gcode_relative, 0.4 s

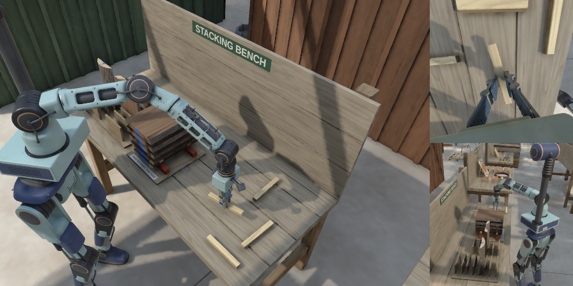R 675 39 53, 1 1 -100, -44 -90 -1, 19. Base. Camera 750 -767 1144, -11 72 -69, 99 16 1

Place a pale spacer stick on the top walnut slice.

G91 G1 X-40.5 Y51.8 Z64.0 A0.1 B0.1 C26.8 S1.5
